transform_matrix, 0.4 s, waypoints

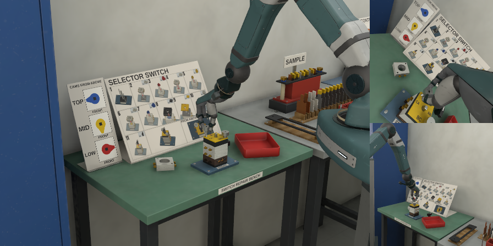R 359 -437 140, 0 0 -100, 54 -84 0, 9, tips 15 30 124, 15 63 126, 7 44 64. Base. Camera 698 1120 757, -16 -92 -36, -99 17 0
matrix: 0.841 0.541 -0.002 0.359 0.541 -0.841 0.002 -0.437 -0.001 -0.002 -1.000 0.140; gripper: 0.009; thumb: 0.015 0.030 0.124; index: 0.015 0.063 0.126; middle: 0.007 0.044 0.064
base: 0.000 0.000 0.000

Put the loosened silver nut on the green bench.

matrix: 0.785 0.620 -0.004 0.394 0.620 -0.785 -0.001 -0.401 -0.004 -0.002 -1.000 0.128; gripper: 0.000; thumb: 0.016 0.038 0.122; index: 0.017 0.055 0.123; middle: 0.007 0.045 0.063
